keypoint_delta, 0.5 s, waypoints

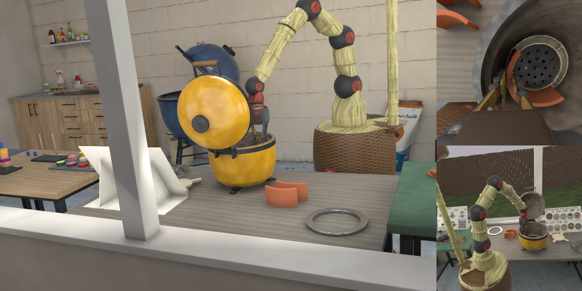R 130 512 1848, 1 100 -1, -90 1 43, 13. Base. Camera 671, -3 25 97, 99 11 0

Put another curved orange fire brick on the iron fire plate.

R502510498487501507509500496
